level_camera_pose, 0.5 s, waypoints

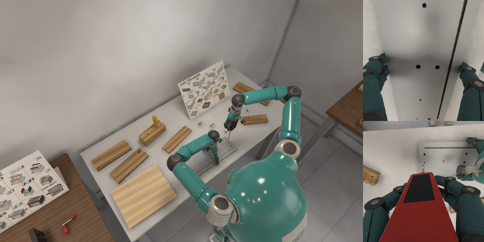R 298 1195 854, 1 100 0, -79 0 -61, 35, tips 0 -27 145, 12 24 146, -12 26 146. L 173 1384 744, 1 100 -1, 57 -1 -82, 120, tips 0 71 147, 12 -66 147, -12 -66 147. Base. Camera 1403, -1 80 60, 100 2 0
R575799464501600500421500439035t500500500i500500500m500500500 L543846436501600499557499418120t500500500i500500500m500500500 B500500500

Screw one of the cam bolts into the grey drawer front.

R575802462501600500421500439020t500544475i500467485m500464484 L543846436500600500557500418105t500443501i500541501m500541501
